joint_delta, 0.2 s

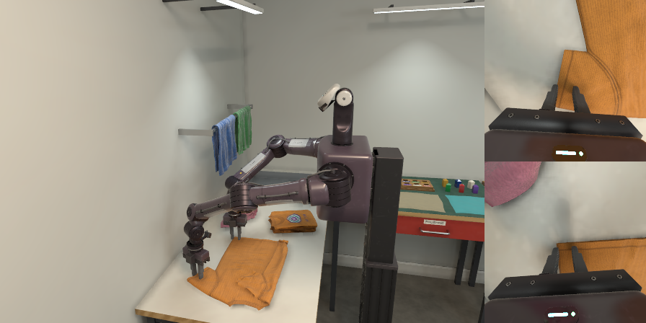R joints 87 25 -122 73 -57 7 50, 543 -184 815, 0 0 -100, -100 0 0, 25. L joints 83 7 -125 43 -58 20 22, 615 145 815, 0 0 -100, -93 37 0, 28. Torso joints 775. Base. Camera 73 1306 1713, 26 -92 -31, -96 -26 -4

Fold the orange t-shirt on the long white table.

R497500500499502499499494 L498501500501501499500496
